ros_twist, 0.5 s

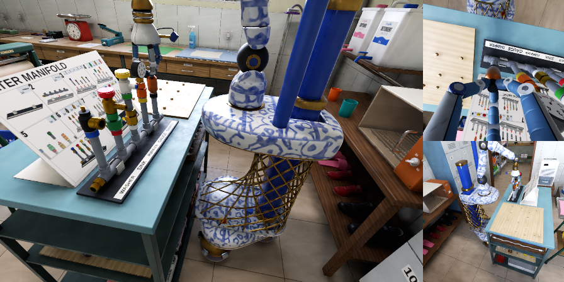R 406 101 1027, 0 -2 -100, 35 94 -2, 9, tips 0 -15 146, 10 6 145, -10 6 145. Base. Camera 99 754 1235, 9 -81 -58, -99 -16 6

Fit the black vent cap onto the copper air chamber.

twist: {linear: {x: 0.001, y: 0.001, z: 0.017}, angular: {x: 0.00, y: 0.00, z: 0.00}}
gripper: {position: 0.000}
thumb: {thumb_x: 0.000, thumb_y: -0.025, thumb_z: 0.021}
index: {index_x: 0.026, index_y: 0.014, index_z: 0.029}
middle: {middle_x: -0.026, middle_y: 0.014, middle_z: 0.029}
cmd_vel: {linear: {x: 0.000, y: 0.000}, angular: {z: 0.000}}
